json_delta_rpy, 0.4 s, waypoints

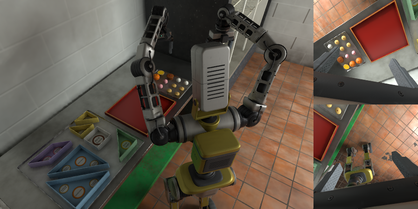R 364 -175 432, 0 0 -100, 0 -100 0, 110. L 451 117 426, 0 0 -100, 0 100 0, 110. Base. Camera -524 361 1031, 69 -16 -70, -24 -97 -1

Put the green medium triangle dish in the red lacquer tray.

{"right": {"position": {"x": -0.6, "y": -0.1, "z": 0.0}, "rotation": {"roll": 0.0, "pitch": -0.1, "yaw": 0.0}}, "left": {"position": {"x": -0.7, "y": -0.1, "z": -0.3}, "rotation": {"roll": 0.1, "pitch": 0.0, "yaw": 0.0}}, "base": {"forward": 31.3, "left": 2.8, "turn_left": 9.2}}
